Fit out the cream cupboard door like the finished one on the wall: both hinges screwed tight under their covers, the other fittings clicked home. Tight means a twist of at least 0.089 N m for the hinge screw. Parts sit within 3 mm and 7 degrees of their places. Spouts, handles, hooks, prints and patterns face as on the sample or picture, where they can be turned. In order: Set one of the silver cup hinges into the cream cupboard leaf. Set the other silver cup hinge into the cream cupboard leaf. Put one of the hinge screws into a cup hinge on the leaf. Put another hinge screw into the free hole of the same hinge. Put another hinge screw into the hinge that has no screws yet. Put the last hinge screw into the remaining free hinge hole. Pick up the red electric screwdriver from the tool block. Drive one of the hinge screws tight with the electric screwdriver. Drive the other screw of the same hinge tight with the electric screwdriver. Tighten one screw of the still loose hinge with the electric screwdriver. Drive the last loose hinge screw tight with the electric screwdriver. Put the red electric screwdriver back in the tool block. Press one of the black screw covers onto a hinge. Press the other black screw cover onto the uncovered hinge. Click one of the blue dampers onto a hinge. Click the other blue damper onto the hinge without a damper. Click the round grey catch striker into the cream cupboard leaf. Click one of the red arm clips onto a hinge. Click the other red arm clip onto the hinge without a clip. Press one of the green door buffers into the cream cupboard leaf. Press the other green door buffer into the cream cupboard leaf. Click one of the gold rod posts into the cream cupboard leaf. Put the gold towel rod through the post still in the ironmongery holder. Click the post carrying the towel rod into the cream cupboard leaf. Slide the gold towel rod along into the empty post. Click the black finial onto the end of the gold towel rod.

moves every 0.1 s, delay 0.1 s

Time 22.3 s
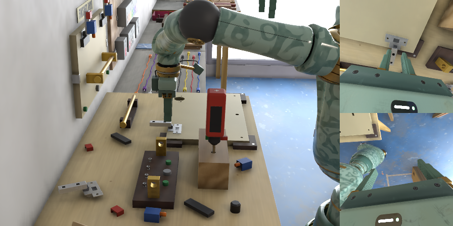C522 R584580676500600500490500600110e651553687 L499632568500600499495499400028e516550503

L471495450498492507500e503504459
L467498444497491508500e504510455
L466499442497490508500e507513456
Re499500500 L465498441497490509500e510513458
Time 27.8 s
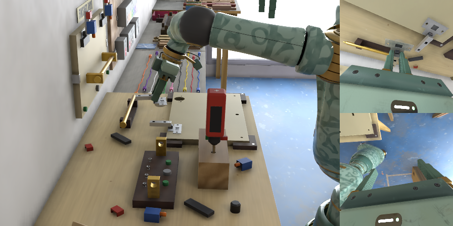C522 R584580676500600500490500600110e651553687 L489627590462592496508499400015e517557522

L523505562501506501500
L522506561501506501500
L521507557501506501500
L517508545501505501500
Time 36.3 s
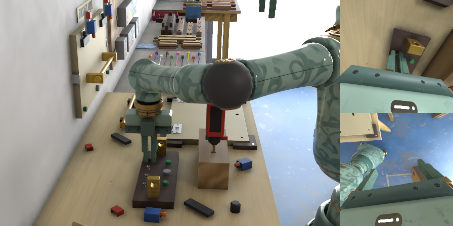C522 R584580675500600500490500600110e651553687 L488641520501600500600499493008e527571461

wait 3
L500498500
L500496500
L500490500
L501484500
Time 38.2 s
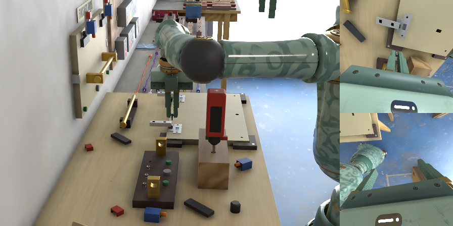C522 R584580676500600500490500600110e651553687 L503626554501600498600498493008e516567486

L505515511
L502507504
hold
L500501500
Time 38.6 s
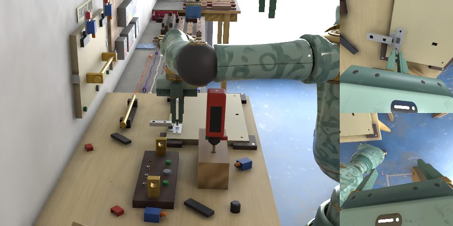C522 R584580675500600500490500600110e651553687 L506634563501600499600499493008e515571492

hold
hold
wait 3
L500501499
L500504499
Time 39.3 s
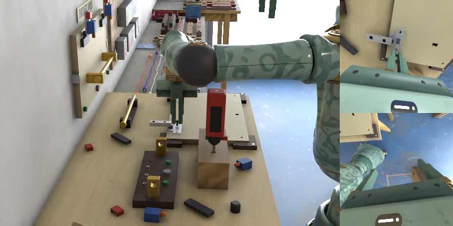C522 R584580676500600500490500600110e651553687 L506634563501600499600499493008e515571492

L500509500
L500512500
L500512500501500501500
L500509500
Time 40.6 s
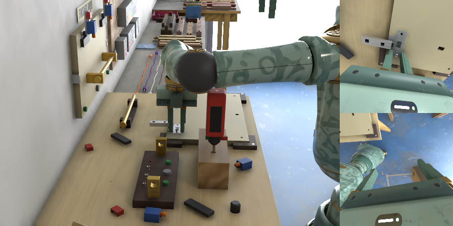C522 R584580676500600500490500600110e651553687 L506641563501600500600499493021e515574492

L500488499
L499483496
L497480491
L493480479
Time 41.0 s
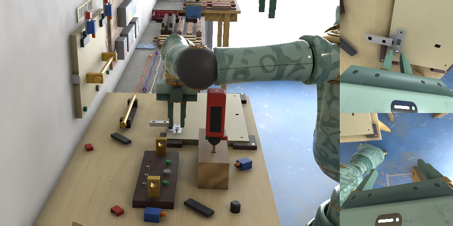C522 R584580676500600500490500600110e651553687 L506636563501600500600499493021e515572491

L489482466
L485486454
L482491446
L480495443
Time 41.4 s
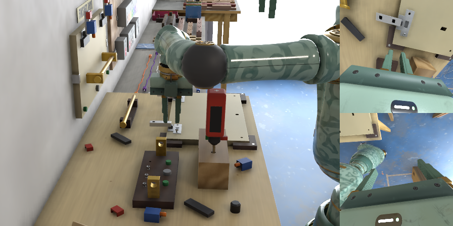C522 R584580676500600500490500600110e651553687 L502629552500600500600500493021e518567478

L480498442
L481501443
L483504447
L486506458
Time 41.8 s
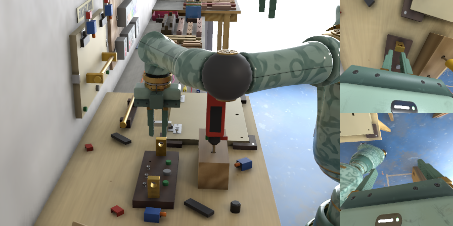C522 R584580675500600500490500600110e651553687 L492627524501600501600499493021e528567460

L490507471499501500500
L495505485
L498503495
hold
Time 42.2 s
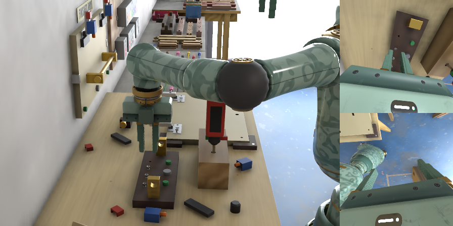C522 R584580675500600500490500600110e651553687 L488630511501600501600499492021e533568453

L500500500
hold
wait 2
L500503500
L500507499
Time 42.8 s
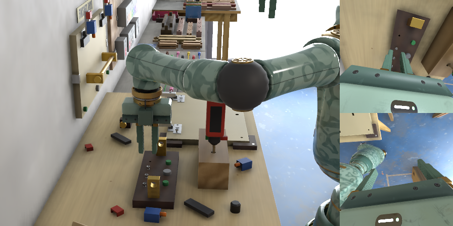C522 R584580675500600500490500600110e651553687 L487630510501600500600499492021e533568453

L501513499
L501519498
L500520499
L500517500
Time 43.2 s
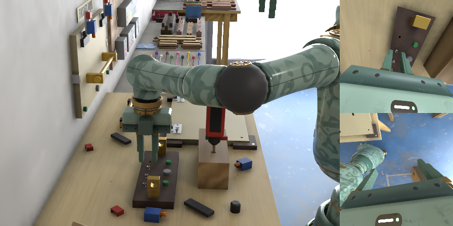C522 R584580675500600500490500600110e651553687 L487637510501600500600499492021e532570453

L500511500
L501505500
L501502500
hold
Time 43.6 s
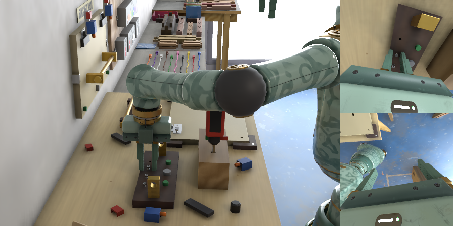C522 R584580675500600500490500600110e651553687 L487641510501600500600499492021e532572454

hold
L500499500500500500479
hold
hold
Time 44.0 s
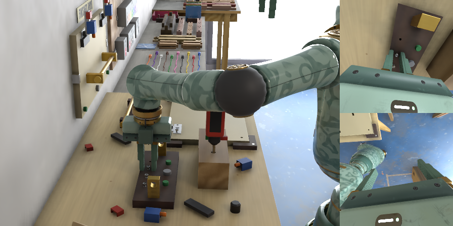C522 R584580675500600500490500600110e651553687 L487642510501600500600499493008e532572454

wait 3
L501498499
L501496499
L500490500
L500484501
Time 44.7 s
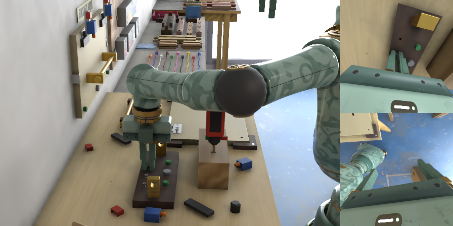C522 R584580675500600500490500600110e651553687 L487641510501600500600499493008e532572454

L501478504
L503474510500502499500e498489502
L507472522500505499500
L511473535500508500500
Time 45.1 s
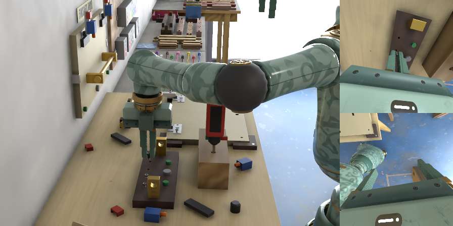C522 R584580675500600500490500600110e651553687 L488632512501600500600499491008e532569454

L514478547500511500500
L516484555500512500500
L517491559500513500500
L518497561501513500500
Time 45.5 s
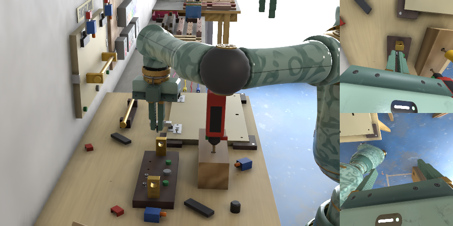C522 R584580675500600500490500600110e650554687 L494622531501600499597499476008e524564465

L518502560501513500500
L518507558501513500500
L517515555501513500500
L515522550501511500500
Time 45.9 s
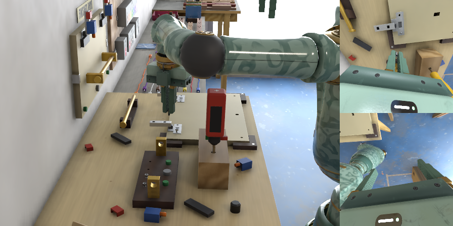C522 R584580675500600500490500600110e650554687 L501623557501600499590499457008e516563486

L511523539501509500500
L508520527501506500500
L504513514501503500500
L501506504
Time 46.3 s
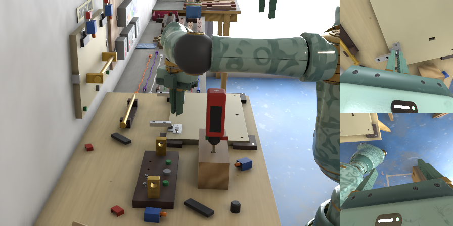C522 R584580676500600500490500600110e650554687 L507632575501600499584498445008e514568503

L500503500
hold
hold
hold
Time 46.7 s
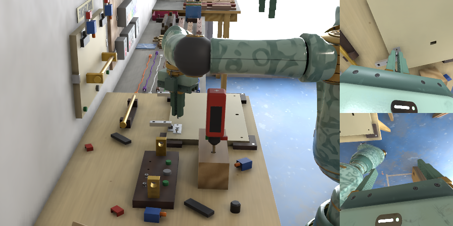C522 R584580676500600500490500600110e650554687 L507634576501600500583499445008e514569504

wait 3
L500501499
L500504499
L501509499
L501513499500501500500
L501512499
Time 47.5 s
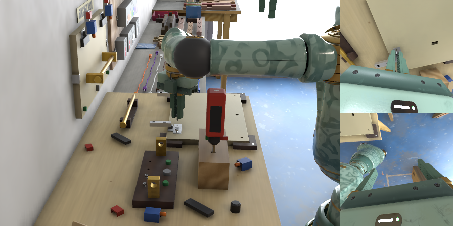C522 R584580676500600500490500600110e650554687 L507636576501600500583499445008e514571504

L500508500
L500505500
L501503500
L500501500
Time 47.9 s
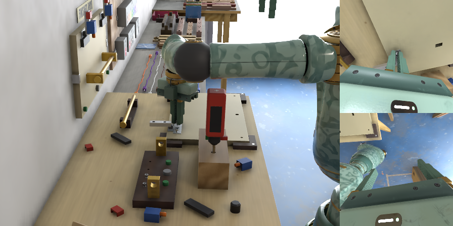C522 R584580676500600500490500600110e650554687 L507640576502600500583499444008e514573505

hold
hold
L500499499500500500513
hold
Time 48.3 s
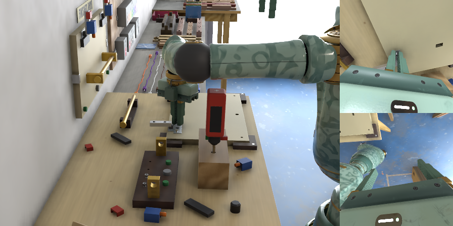C522 R584580676500600500490500600110e650554687 L507641576501600500583499444008e514573505

hold
hold
hold
L500498500
L500496500
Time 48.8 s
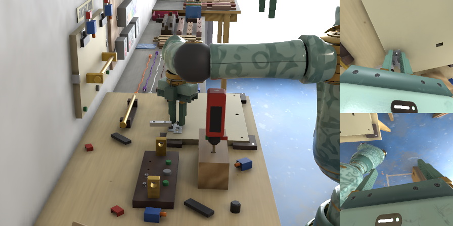C522 R584580676500600500490500600110e650554687 L507641576501600500583499444021e514573504

L501492500
L501488500
L500486500
L500486500
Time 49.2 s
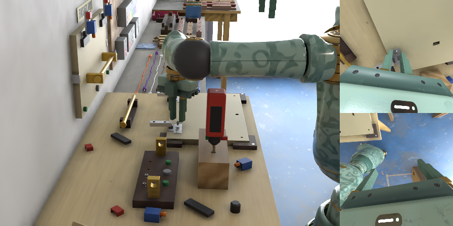C522 R584580676500600500490500600110e650554687 L507637576501600500583499444021e514571504

L501488499
L500491500
L500494500
hold
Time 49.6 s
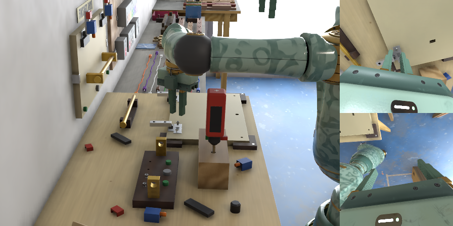C522 R584580675500600500490500600110e650554687 L507632576501600500583499444021e514568504

hold
hold
B502496505
B506486519
B512473535
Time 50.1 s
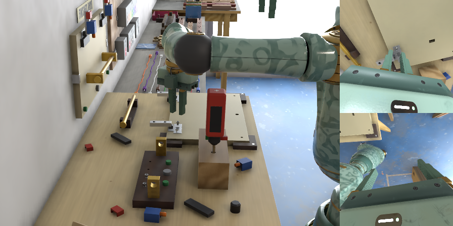C522 R584580676500600500490500599110e650554687 L507632576501600500583499444021e514568504

B516463547
B517461549
B514468541
B509481525
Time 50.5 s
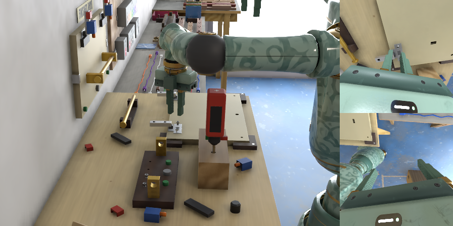C522 R569580684500600500477500597110e633554703 L505632575501600500589499455021e521568504

hold
hold
hold
hold
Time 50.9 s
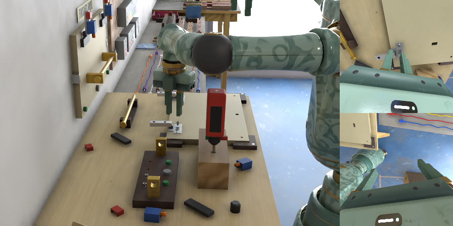C522 R563580685500600500473500596110e626554708 L504632574501600500591499459021e524568504

hold
hold
hold
L500498496
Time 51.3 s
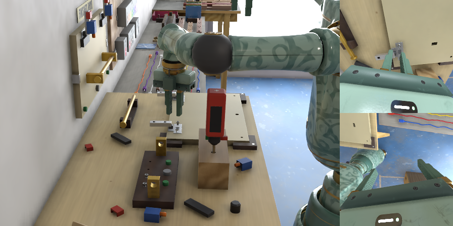C522 R563580685500600500473500596110e626554708 L504632574501600500591499459021e524568504

L498497491500499500500
L495494478500497500500
L492491464500495500500
L489490450500493500500
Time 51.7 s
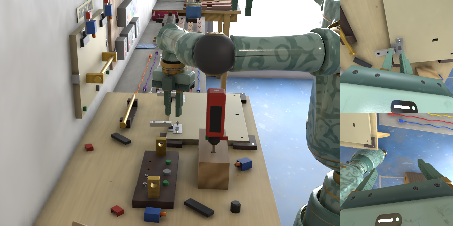C522 R563580685500600500473500596110e626554708 L503631569501600500592499461021e525567500

L487491440500492500500
L485494436500491500500
L485497435499491500500
L485499435499491500500
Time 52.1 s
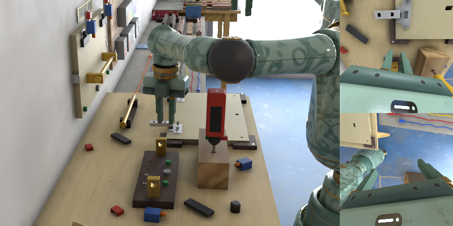C522 R563580685500600500473500596110e626554708 L497627544501600501596499472021e532565480

L485500435500491500500
L485501436500491500500
L486503440499492500500
L489505452499494500500
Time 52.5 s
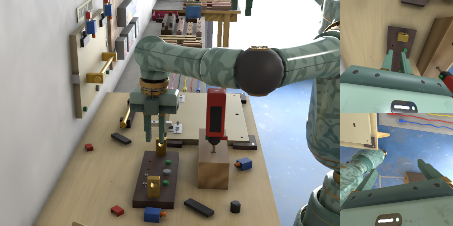C522 R563580685500600500473500596110e626554708 L491627516501600502599499486021e543566465

L493506466499495500500
L496505482
L498503494
L500501499
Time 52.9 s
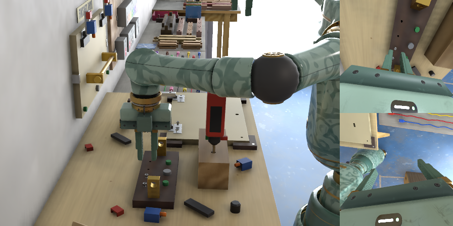C522 R563580685500600500473500596110e626554708 L487630500501600501600499493021e548568460

hold
hold
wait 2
L500503500
L500507500
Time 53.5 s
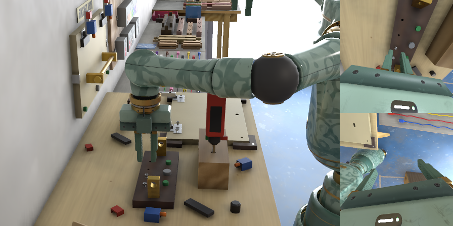C522 R563580685500600500473500596110e626554708 L487630500501600501600499493021e548568460

L500513500
L499518500500500501500
L500519500
L500517500
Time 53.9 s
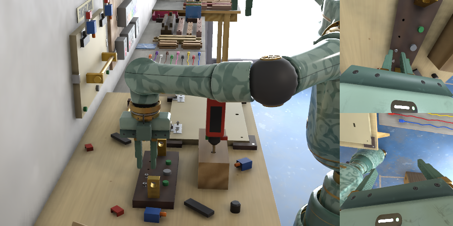C522 R563580685500600500473500596110e626554708 L487636500501600501600499493021e547570461

L500511500
L501505499
L501502499
hold
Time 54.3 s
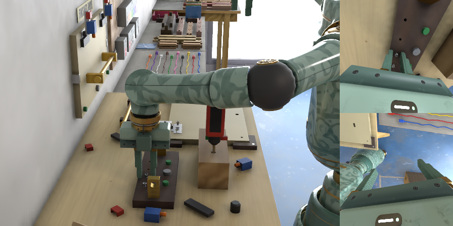C522 R563580685500600500473500596110e626554708 L487641500501600501600499493021e547571461

hold
L500499500500500500479
hold
hold
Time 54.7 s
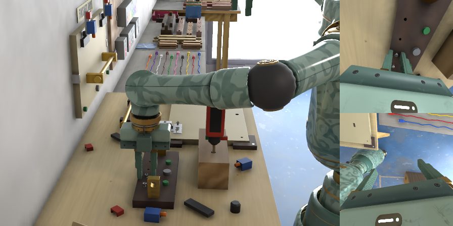C522 R563580685500600500473500596110e626554708 L487642500500600501600500493009e547571461

hold
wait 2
L500498500
L500496500
L501490500
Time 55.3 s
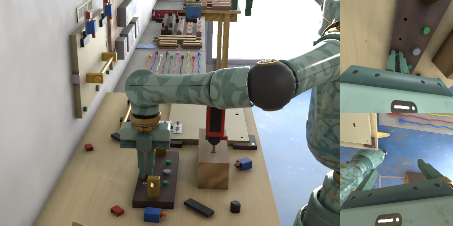C522 R563580685500600500473500596110e626554708 L486641500500600501600500493008e547571461

L501484501
L501478504
L503476511
L505477525
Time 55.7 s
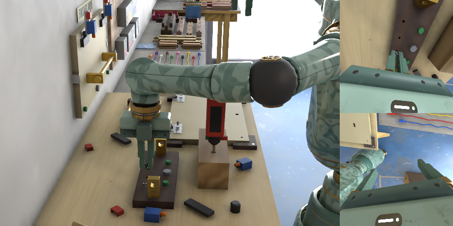C522 R563580685500600500473500596110e626554708 L487633501500600501600500493008e547570461

L507479539
L510482550
L511484557e479490526
L512487561e478490530
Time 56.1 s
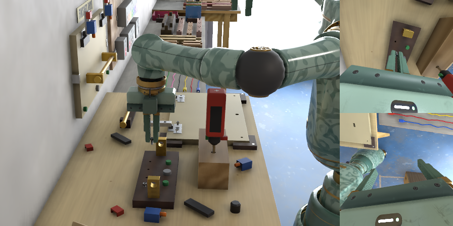C522 R563580685500600500473500596110e626554708 L490625520500600500600500493008e542566466

L512490562
L513495562
L512498562
L512499563
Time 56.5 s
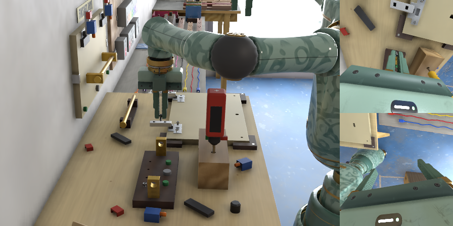C522 R563580685500600500473500596110e626553708 L495622543501600500600499493008e532563481

L512500562
L512500562
L512500563
L512501563
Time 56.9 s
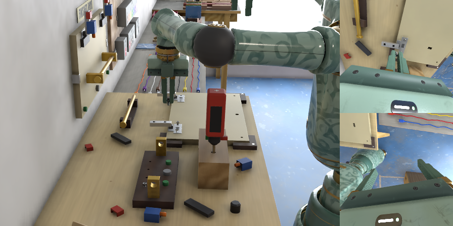C522 R563580685500600500473500596110e626553708 L500622571501600499600499493008e524563503

L511504562
L511508561
L511512560
L510516558
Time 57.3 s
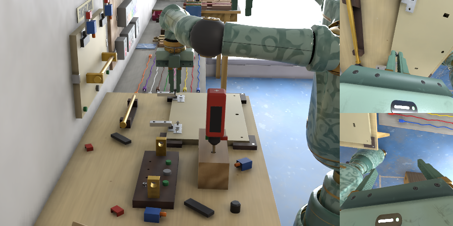C522 R563580685500600500473500596110e626553708 L506624602502600499600498493008e523565529

L509519554
L507518542
L505515529
L502510515
